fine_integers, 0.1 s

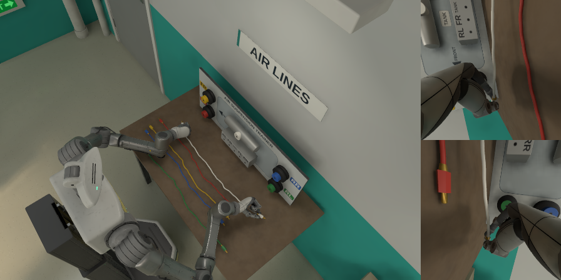R 659 -357 846, 35 -76 -54, 91 42 0, 3, tips 16 34 133, 23 58 136, 7 49 68, -11 47 60. L 656 301 847, 49 69 -54, -82 58 0, 4, tips 15 -32 134, 18 -56 136, 7 -48 68, -11 -46 60. Base. Camera 131 -603 2493, 31 39 -87, 80 -61 1
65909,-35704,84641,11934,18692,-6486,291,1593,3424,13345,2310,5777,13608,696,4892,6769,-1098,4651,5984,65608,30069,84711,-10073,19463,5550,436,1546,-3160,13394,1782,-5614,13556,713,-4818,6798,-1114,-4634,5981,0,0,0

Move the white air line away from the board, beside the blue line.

61693,-34313,86385,12437,18405,-6803,0,2043,6474,12045,2341,2753,11998,698,4865,6771,-1094,4575,6024,61082,31742,86384,-10890,19141,5998,0,1995,-6409,12095,2432,-2564,11956,722,-4751,6836,-1112,-4624,6011,2,-1,0
